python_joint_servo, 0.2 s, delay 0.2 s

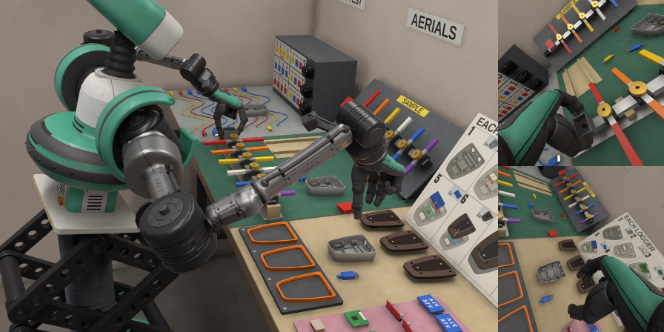R joints 132 109 -91 106 104 -84 -24, 397 -497 174, 0 0 -100, 91 41 0, 50, tips 15 14 125, 24 79 125, 7 80 125, -10 41 66, -21 40 59. L joints 118 77 -104 137 63 -62 55, 460 189 64, 1 -2 -100, -98 22 -1, 34, tips 15 -20 124, 23 -69 125, 7 -69 125, -10 -43 56, -22 -42 51. Torso joints 163. Base. Camera -245 -1181 670, 45 79 -42, 88 -48 4
right.servo_j([2.296, 1.894, -1.593, 1.844, 1.820, -1.460, -0.425])
right.gripper.move(0.050)
right.move_thumb(0.015, 0.014, 0.125)
right.move_index(0.024, 0.079, 0.125)
right.move_middle(0.007, 0.080, 0.125)
right.move_ring(-0.010, 0.041, 0.066)
right.move_little(-0.021, 0.040, 0.059)
left.servo_j([2.063, 1.340, -1.822, 2.388, 1.098, -1.090, 0.967])
left.gripper.move(0.034)
left.move_thumb(0.015, -0.020, 0.124)
left.move_index(0.023, -0.069, 0.125)
left.move_middle(0.007, -0.069, 0.125)
left.move_ring(-0.010, -0.043, 0.056)
left.move_little(-0.022, -0.042, 0.051)
torso.move(0.163)
base.move(0.000, 0.000, 0.000)

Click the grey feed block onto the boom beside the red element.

right.servo_j([2.295, 1.889, -1.593, 1.842, 1.820, -1.460, -0.422])
right.move_thumb(0.015, 0.015, 0.125)
right.move_ring(-0.010, 0.041, 0.065)
right.move_little(-0.021, 0.040, 0.058)
left.servo_j([2.036, 1.339, -1.839, 2.385, 1.062, -1.069, 0.977])
left.gripper.move(0.019)
left.move_thumb(0.018, -0.053, 0.114)
left.move_index(0.021, -0.054, 0.121)
left.move_middle(0.006, -0.054, 0.119)
